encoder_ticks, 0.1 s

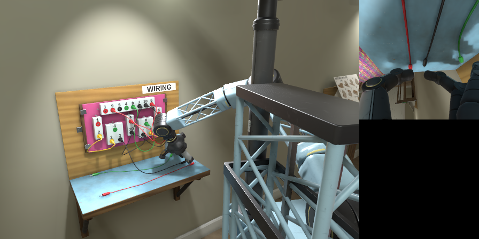R joints -81 62 60 89 -90 81 49, -168 772 778, 43 38 -82, -48 86 15, 21, tips 0 -24 157, 30 125 157, 0 21 160, -30 122 160. Torso joints 334. Base. Camera -369 -365 1342, 15 95 -29, 99 -16 -1
1123,2757,2727,3059,1019,2965,2604,21,0,-24,157,30,125,157,0,21,160,-30,122,160,334,0,0,2048

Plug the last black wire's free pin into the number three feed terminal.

1121,2759,2725,3052,1019,2964,2599,21,0,-24,158,30,125,156,0,21,160,-30,126,156,334,0,0,2048
